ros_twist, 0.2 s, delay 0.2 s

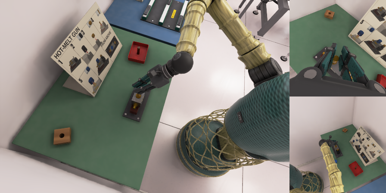R 756 -91 177, 69 13 -72, 19 -98 0, 18. Camera 808 286 825, -11 -46 -88, -99 1 12

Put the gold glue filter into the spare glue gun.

twist: {linear: {x: 0.001, y: -0.004, z: -0.007}, angular: {x: 0.00, y: 0.00, z: 0.00}}
gripper: {position: 0.000}
